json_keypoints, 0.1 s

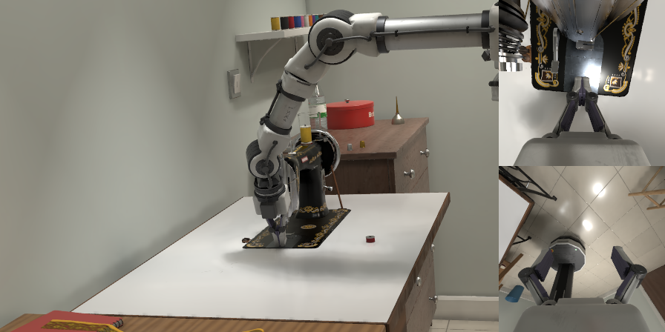R 679 -247 239, 0 0 -100, 0 -100 0, 96. L 577 554 19, 29 -26 -92, -66 -75 0, 0. Camera -1065 1388 498, 89 -42 -16, -44 -89 -9
{"right": {"points": [678.9, -247.2, 359.3, 678.8, -189.5, 239.2, 678.7, -305.5, 239.5]}, "left": {"points": [541.8, 584.9, 129.2, 569.9, 546.6, 18.6, 583.2, 561.6, 18.6]}}

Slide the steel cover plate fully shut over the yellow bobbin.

{"right": {"points": [679.7, -248.2, 358.7, 679.6, -190.3, 238.6, 679.5, -306.3, 238.8]}, "left": {"points": [544.5, 583.9, 134.2, 572.7, 545.1, 23.7, 586.3, 560.3, 23.8]}}
